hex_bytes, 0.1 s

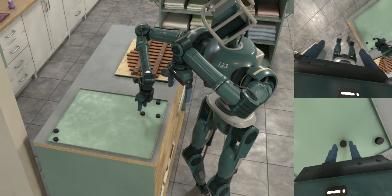R -43 1239 1449, -16 98 12, 59 0 81, 37. L 117 850 1085, 0 100 0, -49 0 87, 110. Base. Camera 1297, -1 63 78, 100 1 0

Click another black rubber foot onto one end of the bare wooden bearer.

7EE7F984E80C7FA803A98800800800800800800000800800800
